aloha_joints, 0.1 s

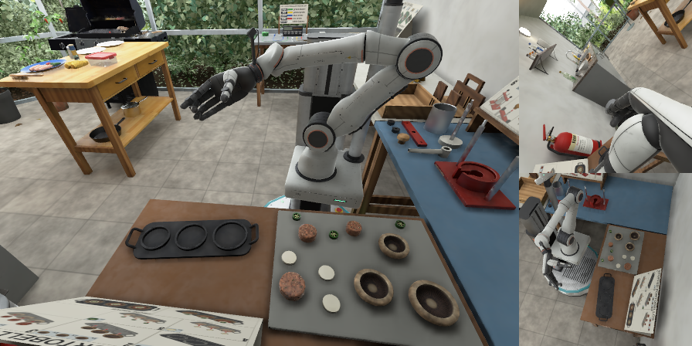R joints 98 -46 147 58 60 -5, 259 -351 296, 97 -15 -17, -20 -92 -32, 127, tips 21 -15 175, 27 148 177, 6 118 174, -18 127 174, -39 138 150. Torso joints 340. Camera 890 -6 580, -75 -22 -63, -25 97 -3
[1.715, -0.800, 2.558, 1.009, 1.047, -0.086, 0.93, 0.021, -0.015, 0.175, 0.027, 0.148, 0.177, 0.006, 0.118, 0.174, -0.018, 0.127, 0.174, -0.039, 0.138, 0.150, 0.340]

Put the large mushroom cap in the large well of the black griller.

[1.717, -0.801, 2.559, 1.009, 1.049, -0.088, 0.72, 0.021, -0.015, 0.175, 0.022, 0.148, 0.176, 0.009, 0.062, 0.113, -0.015, 0.056, 0.098, -0.029, 0.051, 0.104, 0.340]
